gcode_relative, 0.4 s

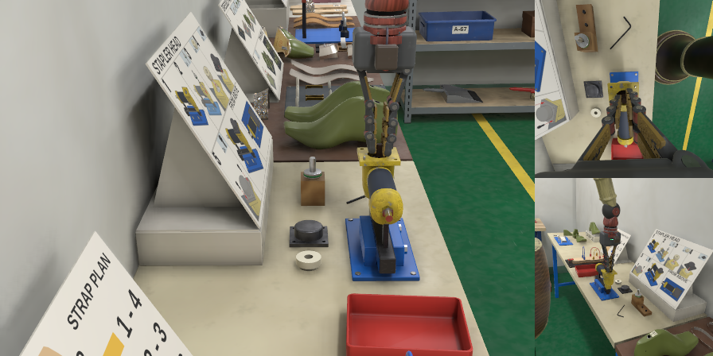R 494 91 965, 2 0 -100, -100 -3 -2, 9. Base. Camera 583 1171 1355, 8 -92 -39, -100 -7 -3

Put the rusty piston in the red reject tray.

G91 G1 X0.2 Y0.3 Z28.2 A0.0 B0.0 C0.0 S0.0
